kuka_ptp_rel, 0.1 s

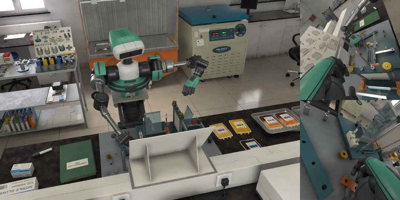R joints 88 6 -104 30 135 -85 -119, 567 -41 22, 7 8 -99, -70 71 0, 19, tips 17 23 106, 17 71 108, 6 43 74, -10 40 66, -22 39 60. L joints 141 86 -110 104 122 -82 -38, 428 342 313, 1 0 -100, -51 86 0, 16, tips 17 -26 106, 17 -69 108, 6 -44 74, -10 -40 66, -22 -39 60. Torso joints 239. Base. Camera 1816 -171 1187, -84 15 -52, 21 98 -4

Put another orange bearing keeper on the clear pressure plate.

R: PTP_REL {A1 -0.53, A2 -0.52, A3 0.10, A4 -0.99, A5 -0.20, A6 -0.01, A7 -0.48}
R: GRIP(18.2)
R: SET_thumb({thumb_x -0.6, thumb_y 1.5, thumb_z 0.3})
R: SET_index({index_x 0.0, index_y -1.5, index_z 0.0})
L: GRIP(15.4)
